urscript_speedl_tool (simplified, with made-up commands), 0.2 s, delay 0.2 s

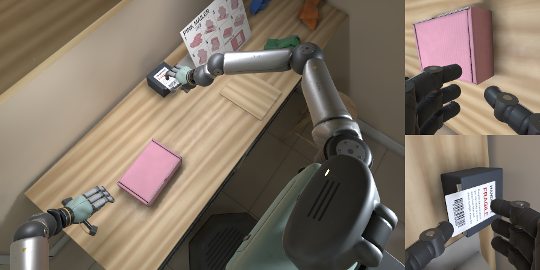R -64 1025 706, -48 76 43, -58 -65 50, 40, tips 0 -30 145, 23 27 146, 0 28 147, -23 27 146. L -293 1006 187, 46 76 46, -54 65 -54, 24, tips 0 22 145, 23 -20 146, 0 -20 146, -23 -20 146. Base. Camera 1999, 5 91 40, 100 -5 0

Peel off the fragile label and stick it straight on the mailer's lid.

right: speedl(in_tool([-0.050, -0.056, 0.107, -0.01, 0.01, 0.01]), a=5)
right: rq_move(174)
right: set_thumb([0.000, 0.000, 0.000])
right: set_index([0.000, 0.000, 0.000])
right: set_middle([0.000, 0.000, 0.000])
right: set_ring([0.000, 0.000, 0.000])
left: speedl(in_tool([0.000, 0.000, 0.000, 0.00, 0.00, 0.00]), a=5)
left: rq_move(204)
left: set_thumb([0.000, 0.000, 0.000])
left: set_index([0.000, 0.000, 0.000])
left: set_middle([0.000, 0.000, 0.000])
left: set_ring([0.000, 0.000, 0.000])
set_base([0.000, 0.000, 0.00])
